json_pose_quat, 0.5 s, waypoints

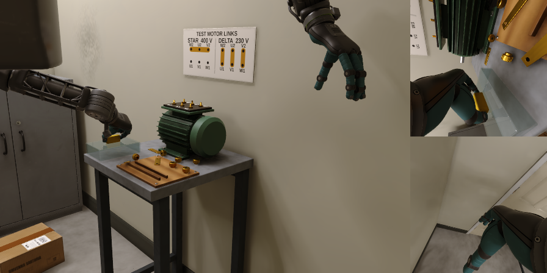R 629 -67 286, 3 3 -100, -7 -100 -3, 96, tips 15 -12 123, 21 106 124, 4 106 125, -13 107 122. L 293 585 48, -18 69 -70, -97 -25 0, 29, tips 14 -16 124, 14 -75 125, 6 -45 63, -11 -43 56. Base. Camera 31 -580 370, 46 85 -26, 88 -47 2
{"right": {"position": [0.629, -0.067, 0.286], "rotation": [0.015, -0.999, 0.035, -0.016], "gripper": 0.096, "thumb": [0.015, -0.012, 0.123], "index": [0.021, 0.106, 0.124], "middle": [0.004, 0.106, 0.125], "ring": [-0.013, 0.107, 0.122]}, "left": {"position": [0.293, 0.585, 0.048], "rotation": [0.236, -0.730, 0.564, 0.305], "gripper": 0.029, "thumb": [0.014, -0.016, 0.124], "index": [0.014, -0.075, 0.125], "middle": [0.006, -0.045, 0.063], "ring": [-0.011, -0.043, 0.056]}, "base": [0.000, 0.000, 0.000]}

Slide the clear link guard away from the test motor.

{"right": {"position": [0.629, -0.068, 0.286]}, "left": {"position": [0.293, 0.584, 0.048], "gripper": 0.055, "thumb": [0.015, 0.000, 0.124], "index": [0.014, -0.094, 0.125], "middle": [0.006, -0.045, 0.069], "ring": [-0.011, -0.042, 0.061]}}
